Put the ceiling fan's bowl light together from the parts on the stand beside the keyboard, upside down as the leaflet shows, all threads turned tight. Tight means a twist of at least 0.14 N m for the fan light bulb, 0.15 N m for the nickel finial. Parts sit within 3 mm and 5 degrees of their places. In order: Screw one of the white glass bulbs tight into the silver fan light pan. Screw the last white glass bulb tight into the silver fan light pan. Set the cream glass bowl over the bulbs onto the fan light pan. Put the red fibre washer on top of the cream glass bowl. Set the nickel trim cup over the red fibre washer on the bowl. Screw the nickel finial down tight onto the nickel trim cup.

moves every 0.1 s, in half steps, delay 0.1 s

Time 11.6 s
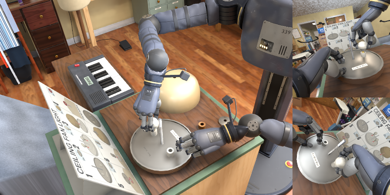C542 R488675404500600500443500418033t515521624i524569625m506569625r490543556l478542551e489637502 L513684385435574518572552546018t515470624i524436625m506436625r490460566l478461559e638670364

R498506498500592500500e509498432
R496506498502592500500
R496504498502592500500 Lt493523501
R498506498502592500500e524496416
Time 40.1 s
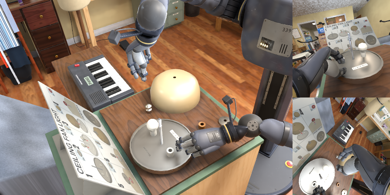C542 R481623414507599486438516577012t516535623i523562624m506562624r490541565l479539559e507578480 L512684385435574518572552546018t516470624i524436625m506436625r490460566l478461559e638669365

R451470567522442528500t499494502i500502501m500502501l500500501e490472579 L500498498
R465518562520440532500r500500502 L504480500t492532499i500490500m500490500
R495568540518436533500 L510460503498498496500t494538496i500483500m500483500
R525598512513436535500t500499500 L533448511497494486500t497531495
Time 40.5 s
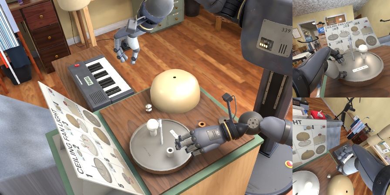C542 R473623426491600499412492548019t515530625i523564625m506564625r490540566l479539560e505575493 L513680385436574518572551547043t511489625i524431625m506431625r490460566l478461559e638667364

R543604491507436537500e484518525 L565446521496484472500t500515497i500492500
R554600480503436536500e488520503 L586458531495476456500t503494501
R560596476499438534500e477542488 L593472537494470443500t505482503
R560594470496442532500e466566477 L584484534495468437500t504482502
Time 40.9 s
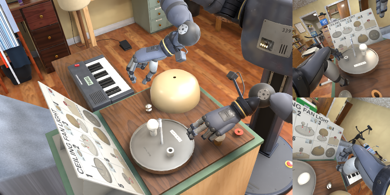C542 R483647423462592491408462496020t515529624i523564625m506564625r490540566l479539560e500582499 L531670391458591506575531558067t512501623i524419625m506419625r490460566l478461559e634655358

R561590464492444529500e466578467 L568496527499466436500t503486501
R563586461490448527500e471584460 L549504520500472444500
R565580457488454523500e475592454 L531508512499480458500e443466512
R563572459487460519500e481596458 L518508505500488474500e465470505
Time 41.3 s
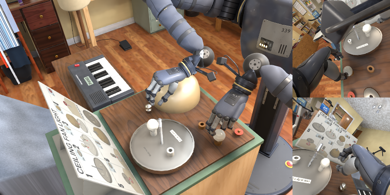C542 R495664416453583472423445468020t515529624i523564625m506564625r490540566l479539560e495595493 L542671395492600500570505572053t515488624i524419625m506419625r490460566l478461559e622648359

R555560462487466515500e486592471
R542544469491474511500e491582483 L500500500500498496500
R528528478493484508500e492562495
R515516489496490506500e496542502
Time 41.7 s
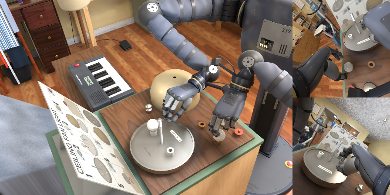C542 R506675407453575454438435457020t515529624i523564625m506564625r490540566l479539560e491617486 L544672395500600500567500574053t515487624i524419625m506419625r490460566l478461559e618644360

Re498518504
R500502498
hold
R500500500
hold
